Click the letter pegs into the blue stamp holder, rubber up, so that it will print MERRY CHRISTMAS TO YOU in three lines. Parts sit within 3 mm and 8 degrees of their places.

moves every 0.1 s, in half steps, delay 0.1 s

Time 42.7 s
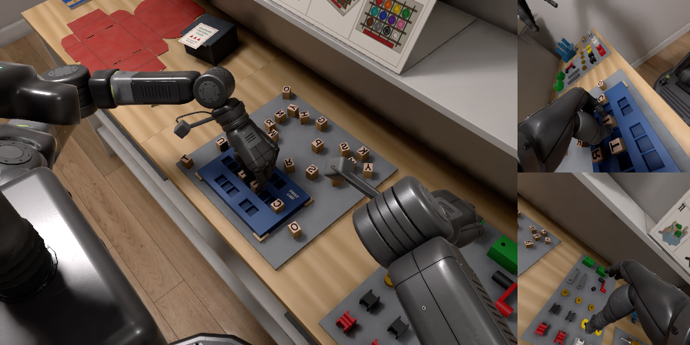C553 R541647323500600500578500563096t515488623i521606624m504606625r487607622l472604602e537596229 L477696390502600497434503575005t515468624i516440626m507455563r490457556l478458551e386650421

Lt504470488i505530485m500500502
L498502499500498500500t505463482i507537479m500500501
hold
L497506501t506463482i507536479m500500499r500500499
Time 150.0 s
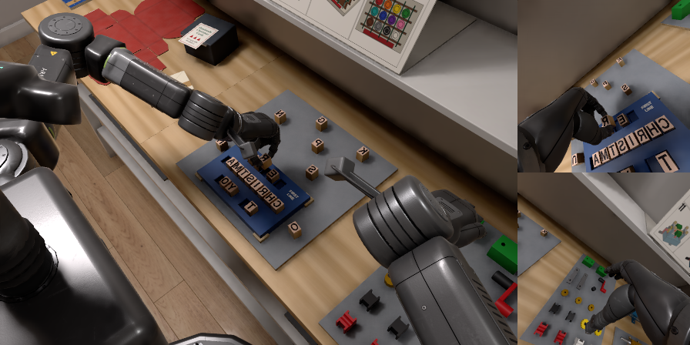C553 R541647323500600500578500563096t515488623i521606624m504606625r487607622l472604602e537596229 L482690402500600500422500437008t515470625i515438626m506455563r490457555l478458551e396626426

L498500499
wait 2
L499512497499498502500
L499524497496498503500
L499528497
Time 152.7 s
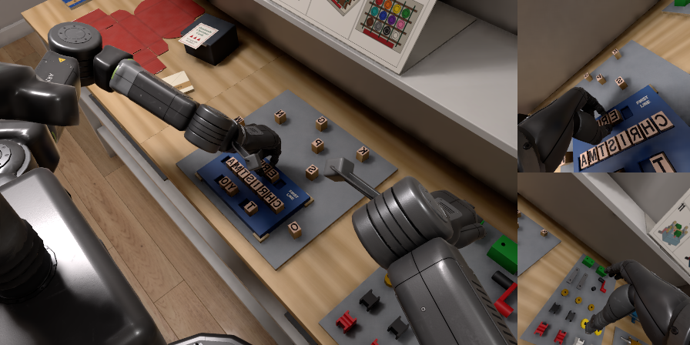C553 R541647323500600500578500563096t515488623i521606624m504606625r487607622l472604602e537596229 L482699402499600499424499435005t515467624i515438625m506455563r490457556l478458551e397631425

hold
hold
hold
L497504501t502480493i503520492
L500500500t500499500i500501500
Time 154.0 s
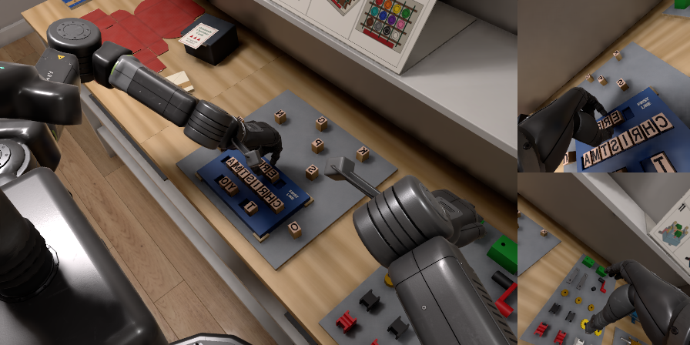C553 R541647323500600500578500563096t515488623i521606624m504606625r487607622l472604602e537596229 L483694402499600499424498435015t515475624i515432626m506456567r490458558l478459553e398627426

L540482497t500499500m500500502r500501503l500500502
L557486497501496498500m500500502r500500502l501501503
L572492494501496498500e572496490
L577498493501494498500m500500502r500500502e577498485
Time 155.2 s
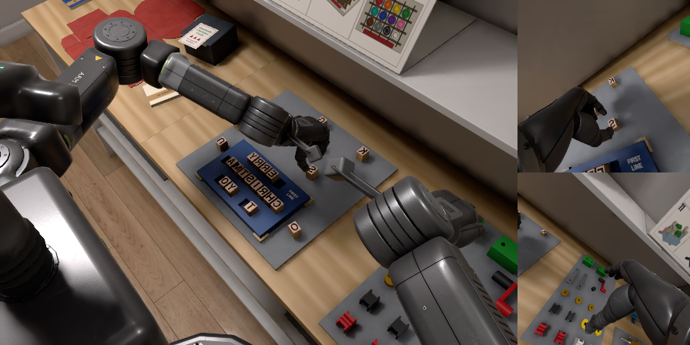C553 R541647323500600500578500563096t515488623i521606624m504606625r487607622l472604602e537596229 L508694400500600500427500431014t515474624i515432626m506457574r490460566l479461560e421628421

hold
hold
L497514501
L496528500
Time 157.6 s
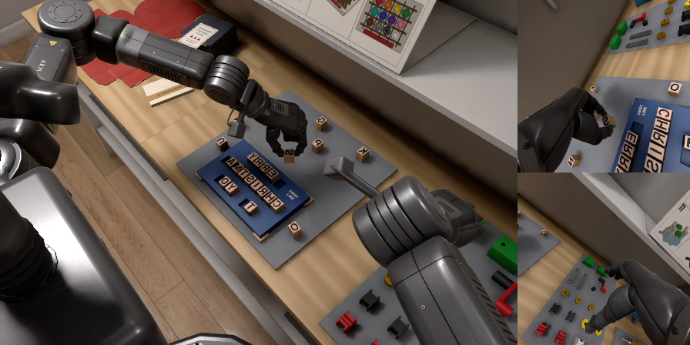C553 R541647323500600500578500563096t515488623i521606624m504606625r487607622l472604602e537597229 L494688403499600500401499513008t515470625i515438626m507456563r490459557l479460552e398617426

L466494511500564500500m500499499r500499499l500499499
L466496508500564500500
L461496508498574499500
L454498509500586500500
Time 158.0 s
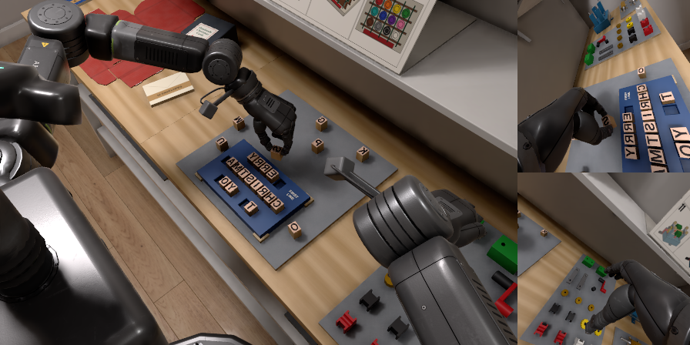C553 R541647323500600500578500563096t515488623i521606624m504606625r487607622l472604602e537596229 L487687406500600501417499556008t515470625i515438626m507455562r490458556l478459551e394621426

L451498509500592500500e516520500
L450500511499596502500e530512499
L450500511499596502500e538508498
L449502510499598502500e540506497
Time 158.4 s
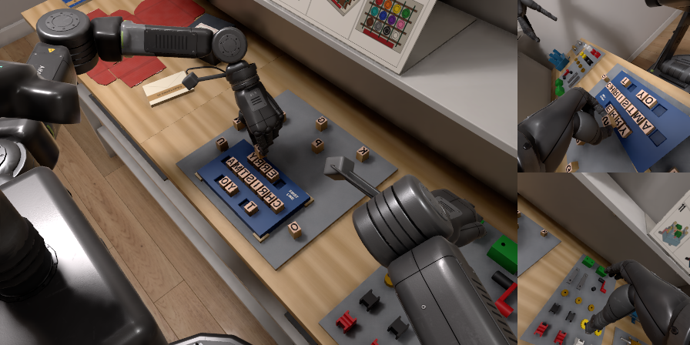C553 R541647323500600500578500563096t515488623i521606624m504606625r487607622l472604602e537596229 L477687408500600500467500594008t515470625i515438626m507455562r490458556l478459551e398624426

L449502510502598501500e545504498
L450502511502596501500e539500496
L450502511501594503500e537498495
L450504511501594503500e530496496
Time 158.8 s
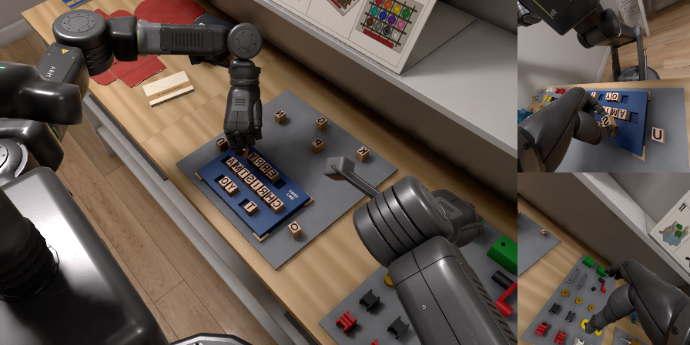C553 R541647323500600500578500563096t515488623i521606624m504606625r487607622l472604602e537596229 L467688410501600499533500594008t515470625i515438626m507455562r490458556l478459551e405625425

L457504511503582502500e523496497
L465504510503568502500e513496498
L474500506501548503500e510496499
L482500504501530503500
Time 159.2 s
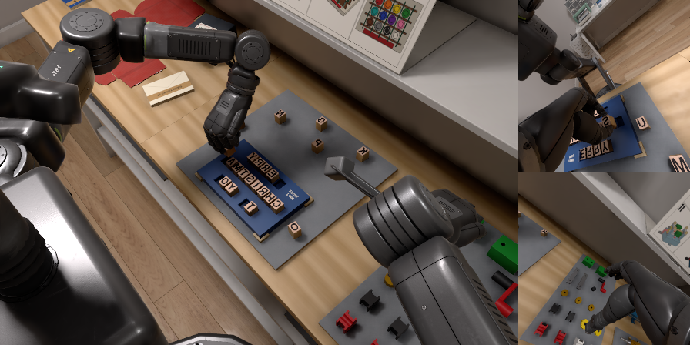C553 R541647323500600500578500563096t515488623i521606624m504606625r487607622l472604602e537596229 L460689412500600499573500568008t515470625i515438626m507455562r490458556l478459551e407624425

L492500502502516501500
L497506501
L498506499
L498504499
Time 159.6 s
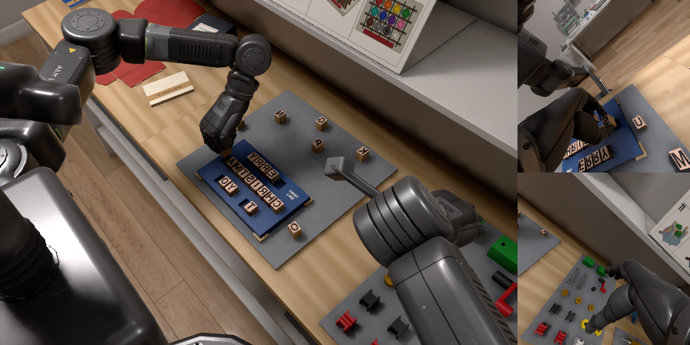C553 R541647323500600500578500563096t515488623i521606624m504606625r487607622l472604602e537596229 L459690413500600500578500563008t515470625i515438626m507455562r490458556l478459551e408624425

hold
hold
hold
L497512498499498502500
L497524498
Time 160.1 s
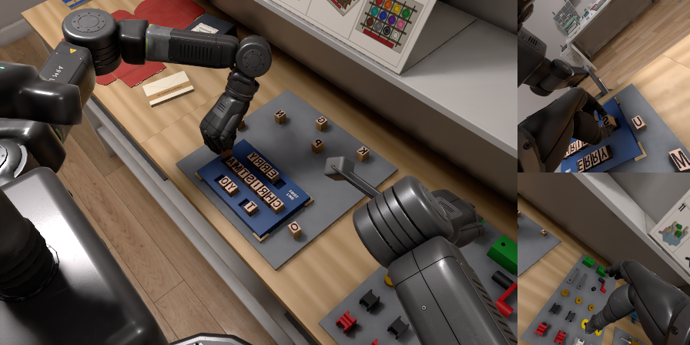C553 R541647323500600500578500563096t515488623i521606624m504606625r487607622l472604602e537596229 L459690413500600500578500563008t515470625i515438626m507455562r490458556l478459551e408625425

L497526498499498502500
L498520499
L498514499
L498510499
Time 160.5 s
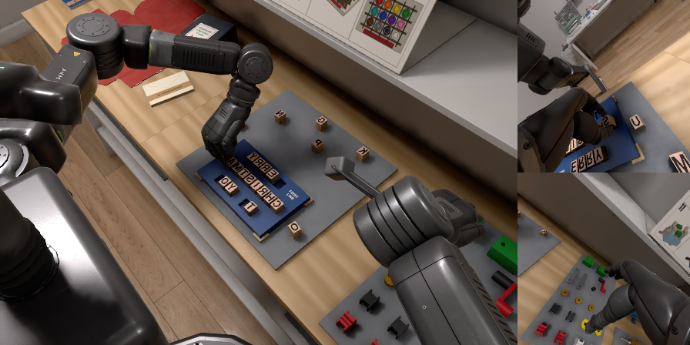C553 R541647323500600500578500563096t515488623i521606624m504606625r487607622l472604602e537596229 L459696412499600499577502564008t515470625i515438626m507455562r490458556l478459551e409627425

hold
hold
hold
L498500499t501481494i503519493m500500502r500499501l500500501
L498500499500498500500t503469487i506530486
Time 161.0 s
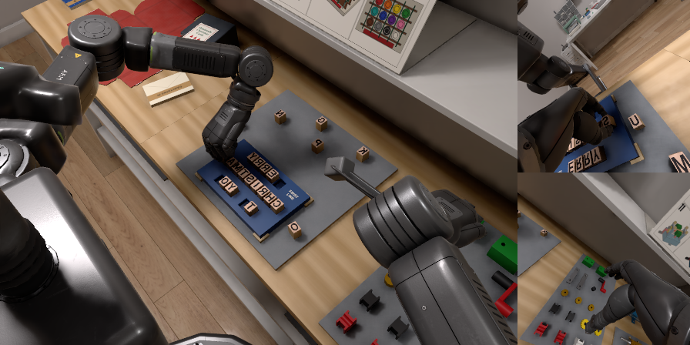C553 R541647323500600500578500563096t515488623i521606624m504606625r487607622l472604602e537596229 L459696412499600499577501564008t515470625i515438626m507455562r490458556l478459551e409628425

Lt505462481i508537480
L498502499m499500500r500500499
L498506499t505462482i508537480
L496510500t505463482m500500499l501500499
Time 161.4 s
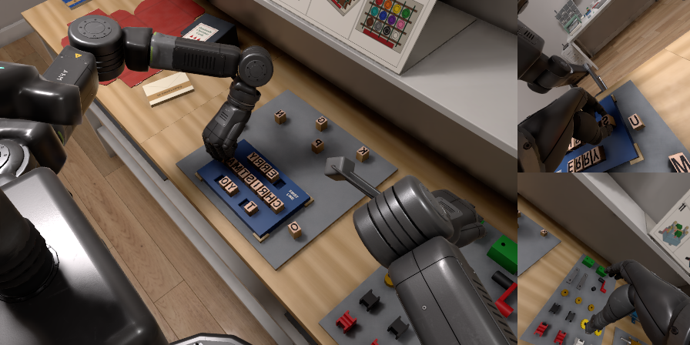C553 R541647323500600500578500563096t515488623i521606624m504606625r487607622l472604602e537596229 L459697412499600499576502565006t515468624i515438626m506455564r490457557l478458552e409628425

L496514500
L496518500
L497518498
L497514498
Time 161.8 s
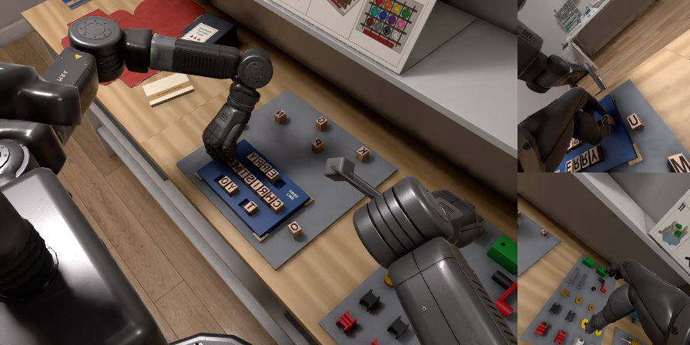C553 R541647323500600500578500563096t515488623i521606624m504606625r487607622l472604602e537596229 L459698412499600499576501565006t514468624i515438626m507455563r490458556l479459551e409629424

L496512500
hold
hold
L498506499t503480493i504521492
L498500499t500499500i500501500
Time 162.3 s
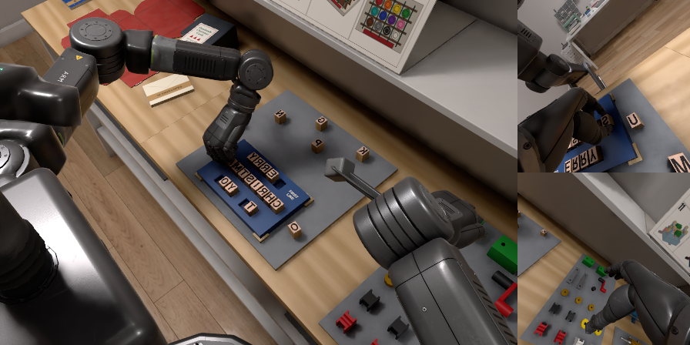C553 R541647323500600500578500563096t515488623i521606624m504606625r487607622l472604602e537596229 L459699412499600499576501565007t515468624i515438626m507455563r490458556l479459551e409629424

Lt500501500i500499500
Lt500501500i499499500
Lt500501500i500499500
L498496499t500502500i500498500
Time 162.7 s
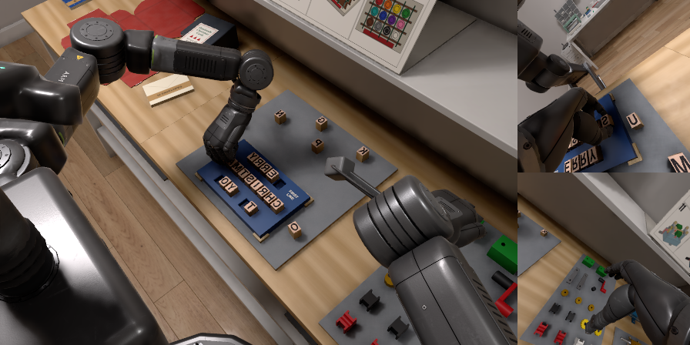C553 R541647323500600500578500563096t515488623i521606624m504606625r487607622l472604602e537596229 L459699412499600499576502565010t514471624i515436626m507455563r490458556l479459551e409629424

L498478499t500504499i499495499m500502503r500500503l500500502e502484501
L498462499500498500500i500496499m500503505r500501504l500501503
L497462501500488500500t501502500i500498500m500501507r500503504l501502506
L498474503500476500500m500500506r500502505l500501504
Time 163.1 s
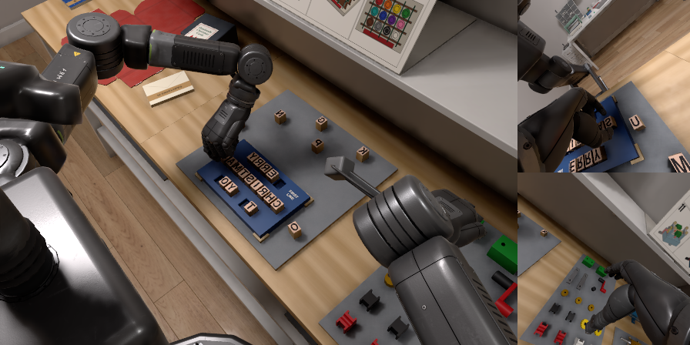C553 R541647323500600500578500563096t515488623i521606624m504606625r487607622l472604602e537596229 L459694412499600499574502567015t514475624i515432625m507458568r490459560l479460554e408626425

L497484505500460500500t501499501i500501500m499499506r500500504
L498490508500444500500m499499504r500500504l500500502
L496492511500426500500t500499500m500500502e447498505
L495492513500414500500m500500501r500500502l500500502e438496504
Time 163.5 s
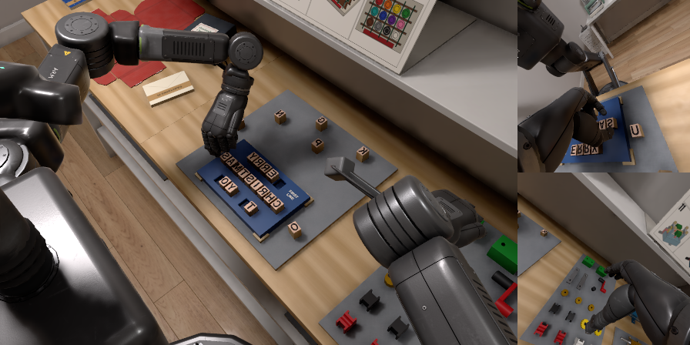C553 R541647323500600500578500563096t515488623i521606624m504606625r487607622l472604602e537596229 L459691414499600499545501589014t515474625i515432625m506457573r490460565l478460558e401626426

L493492512500410500500m500500501e426498502
L495494513500408500500l500500501e419500498
L495494513500408500500e414498494
L495494513500408500500l501501501e415496489
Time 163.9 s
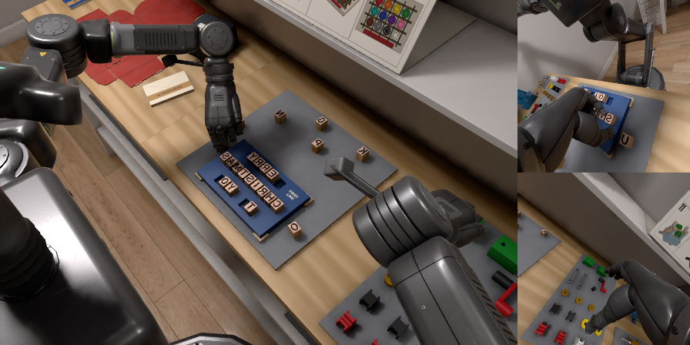C553 R541647323500600500578500563096t515488623i521606624m504606625r487607622l472604602e537596229 L458690417499600499482501598014t515473624i515432625m506457574r490459566l478460559e386626425

L496496511501408498500e416496486
L496498511501408498500e418494482
L495498513500410500500
L495498513500410500500
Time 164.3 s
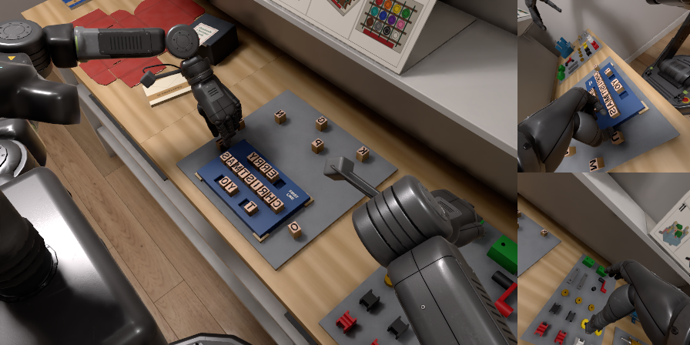C553 R541647323500600500578500563096t515488623i521606624m504606625r487607622l472604602e537596229 L457690420500600498427501568014t515473624i515432625m506457574r490459566l479461560e369624422

L494500510500410500500
L495500509503412499500
L497500510503416499500
L497502510500422500500
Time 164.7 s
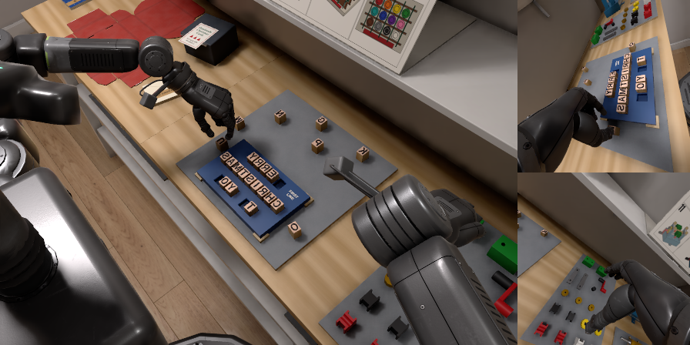C553 R541647323500600500578500563096t515488623i521606624m504606625r487607622l472604602e537596229 L456691423500600500401500513014t515473624i515432625m506457574r490459566l479461560e358624417

L497502510500426500500
L500504509502426501500
L500502509502426501500
L500502509502432501500
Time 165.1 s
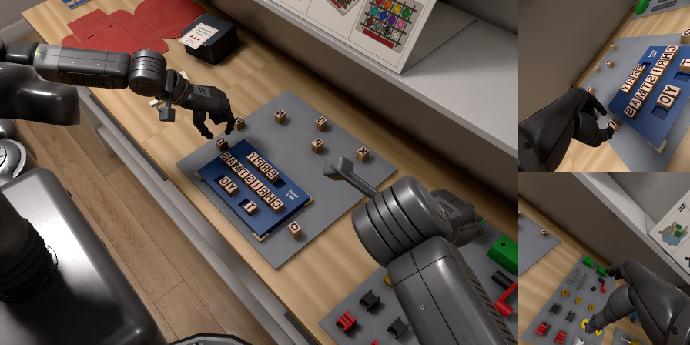C553 R541647323500600500578500563096t515488623i521606624m504606625r487607622l472604602e537596229 L456692424500600500407500463014t515473624i515432625m506457574r490459566l479461560e357625416

L499502511501440498500
L501506507501458498500e522496510
L501508503500476500500
L499508502502490501500
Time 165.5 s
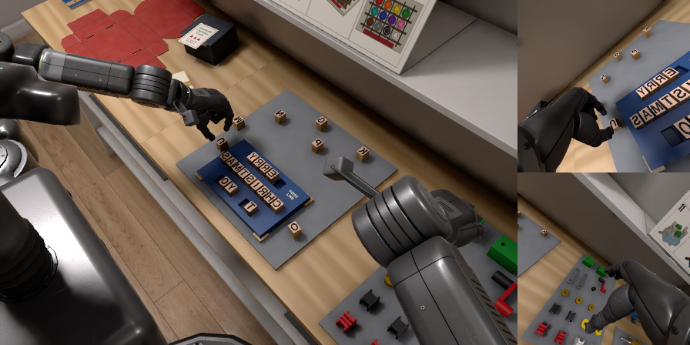C553 R541647323500600500578500563096t515488623i521606624m504606625r487607622l472604602e537596229 L456693426501600500423501437014t515473624i515432625m506457574r490459566l479461560e360624418

L498508499
hold
hold
L500500500
L501514498499500502500
